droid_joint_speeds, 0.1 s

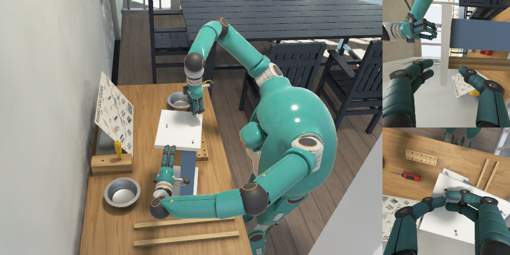R joints 134 52 -94 96 -50 88 143, 394 -60 410, -5 0 -100, -26 97 1, 0, tips 0 -9 129, 12 8 130, -12 6 130. L joints 98 63 -107 69 25 84 66, 508 135 369, -22 -98 0, 0 0 -100, 49, tips 0 33 145, 12 -33 147, -12 -32 147. Torso joints 478. Base. Camera 566 958 1283, -11 -72 -68, -99 12 4

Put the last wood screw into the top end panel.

[-0.02, -0.01, -0.01, 0.01, -0.02, -0.03, 0.01, 1.00, 0.000, 0.000, 0.000, 0.000, 0.000, 0.000, 0.000, 0.000, 0.000, 0.00, 0.00, 0.00, 0.00, 0.00, 0.00, 0.00, 0.61, 0.000, 0.000, 0.000, 0.000, 0.000, 0.000, 0.000, 0.000, 0.000, 0.000, 0.000, 0.000, 0.00]
